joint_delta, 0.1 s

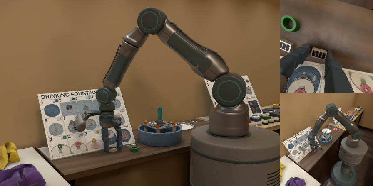R joints -29 43 108 0 29 43, 489 256 15, 0 0 -100, 23 97 0, 49. Torso joints 180. Base. Camera -619 1073 470, 73 -67 -14, -68 -74 -1

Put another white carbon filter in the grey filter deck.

R500500500500500500489 B500500500
